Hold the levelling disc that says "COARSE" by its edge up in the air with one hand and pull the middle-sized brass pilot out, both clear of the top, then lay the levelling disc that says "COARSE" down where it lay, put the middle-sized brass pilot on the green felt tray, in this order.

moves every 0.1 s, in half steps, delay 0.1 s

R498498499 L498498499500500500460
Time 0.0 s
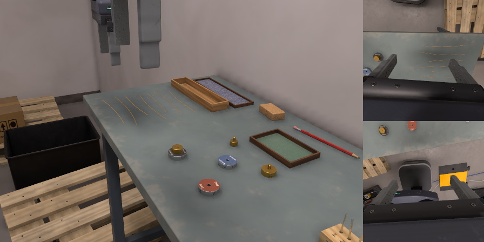C526 R490524347500600500539500408110e440469287 L463548435500600500460500592110e388471424

L501502498497498501460
L505506493495492502460
L509512489489486504500
L514518482482478505460
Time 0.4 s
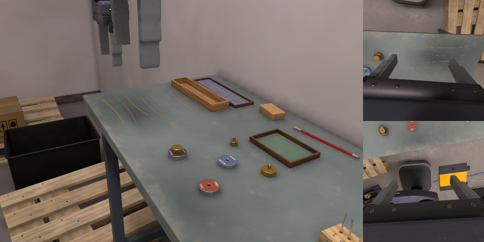C526 R490523347500600500539500408110e440469287 L464549434499600497457502590101e389471424

L520522478477472507465
L524524475476470509500
L524526475476470511500
L522526475474470510500
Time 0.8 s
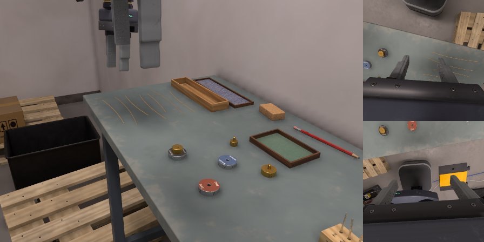C526 R490524347500600500539500408110e440469287 L469554430495598482441512580059e396474426

L525526474474468509500
L526524474476470509500
L526524474474470509500
R498500499500500500460 L526524474474468509500
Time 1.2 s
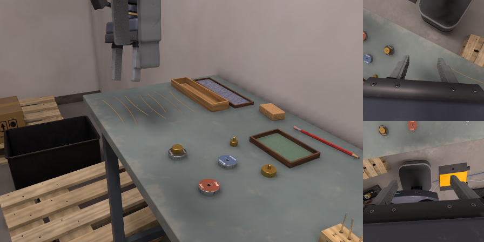C526 R490523347500600500539500408110e440469287 L474559425494593463424519562059e404479429

R500504504500500500460 L526524476474468509500
R503510514499500502460 L528524475474468509500
R508522532498500506500 L527522477474470509500
R513534549497500507500 L527522477474470510500
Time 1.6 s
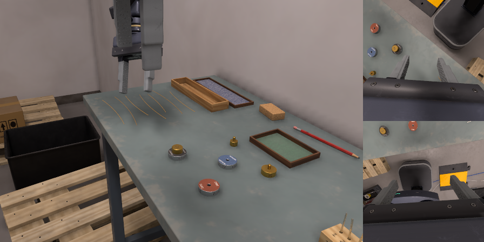C526 R491525349499600500539500408102e441469288 L480565420498584446411523539059e410484433

R517544562496500509460 L527522477476468511500
R519548567496500509461 L527522477476468509500
R520550570496500509500 L528522475474468509500
R520548570496500509500 L527524477474470509500
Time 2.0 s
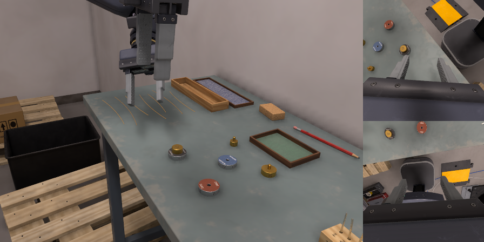C526 R495534362492600497539500408070e451473299 L486570415506573432403521514059e415489436

R518548569496500509500 L529522478476470509500
R518548569496500509500 L528522480476470509500
R520550570498500510500 L529522478474468509500
R520550570498500510500 L530522480474468509500
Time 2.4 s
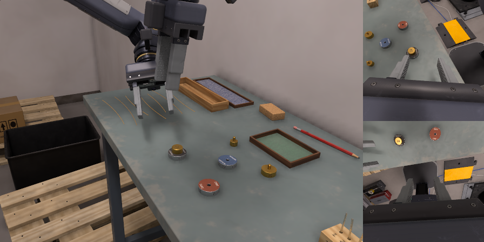C526 R499544377485599493539500408041e462481314 L492574411517561423402514490059e418494439

R520546565496500509500 L528520480476470509500
R518546564496500509500 L528520482476470509500
R515538555497500507500 L524518484479474508500
R510528537498500504500 L518512488485480504500
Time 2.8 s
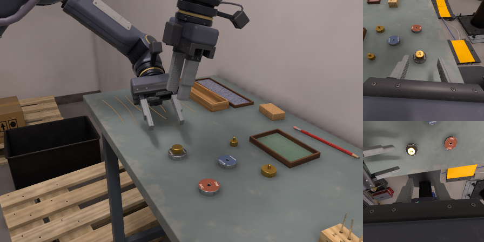C526 R503554390478597490539500408041e469493331 L498579407530549418405504468059e421500443

R505514519499500502500 L510506491492488503500
hold
hold
R499498497
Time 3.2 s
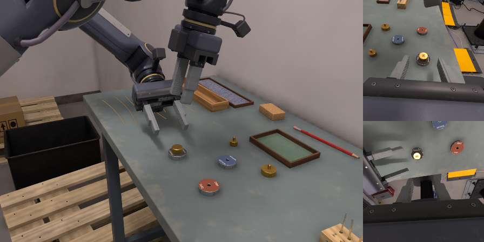C526 R505557394476597489539500408041e471500338 L500581406535546418408500461059e421502444

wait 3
R497496497 L497496497
hold
hold
R499500497 L499498497
hold
L500500496
L502506490
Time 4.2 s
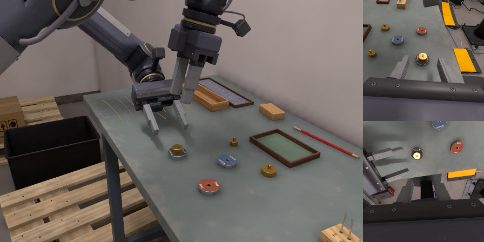C526 R505557394476597490539500408041e471500337 L500580406535546418408500461059e421502444

L505514483
L510524472
L513532464
L515532465
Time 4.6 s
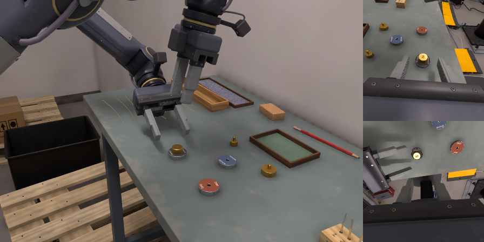C526 R505557394476597490539500408041e471500338 L501583403535546418408500461059e423503444

L513528471
L507520479
L504512486499500497500
L501504494
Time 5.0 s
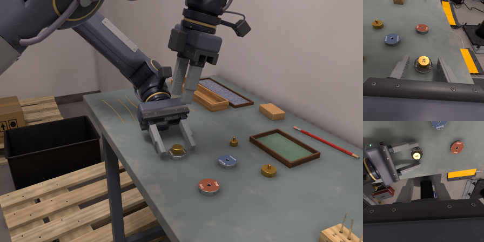C526 R505557394476597490539500408041e471500338 L504589397535546418408500461059e427508443

L499500497500500500500
hold
L499498497500500500460
L498500499500500500460
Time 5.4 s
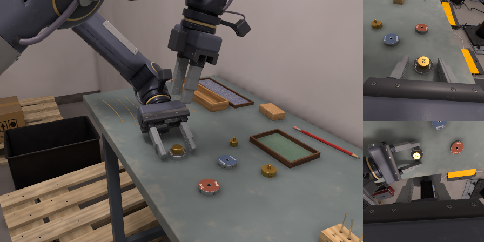C526 R505557394476597490539500408041e471500337 L504590396535545418408500461059e428508443

L498500499500500500460
L498498499
L499498497500500500460
L499498497500500500460
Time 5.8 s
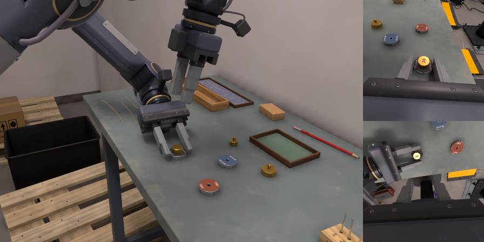C526 R505557394476597490539500408041e471500337 L504590396535545418408500461039e428508443

L499496497
L498486499
L498472499
L499452497
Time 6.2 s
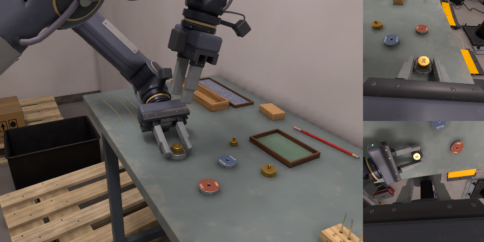C526 R505557394476597490539500408041e471500337 L504588397535545418408500461039e428508443

L499436497
L499428497
L498430499
L498446499
